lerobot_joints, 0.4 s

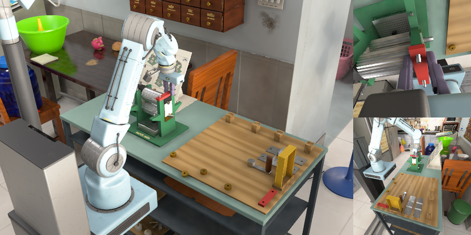R joints 6 25 29 104 -33 66 13, 515 130 202, -1 -1 -100, -2 -100 1, 21. Torso joints 544. Base. Camera -562 -864 955, 64 57 -52, 65 -76 -3
{"j1.pos": 5.5, "j2.pos": 25.0, "j3.pos": 29.0, "j4.pos": 103.7, "j5.pos": -32.9, "j6.pos": 65.5, "j7.pos": 13.0, "grip.pos": 30, "t1.pos": 543.8, "forward.pos": 0.0, "left.pos": 0.0, "turn_left.pos": 0.0}

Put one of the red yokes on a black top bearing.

{"j1.pos": 5.5, "j2.pos": 25.0, "j3.pos": 29.0, "j4.pos": 103.6, "j5.pos": -33.0, "j6.pos": 65.6, "j7.pos": 13.0, "grip.pos": 44, "t1.pos": 543.8, "forward.pos": 0.0, "left.pos": -0.1, "turn_left.pos": 0.0}
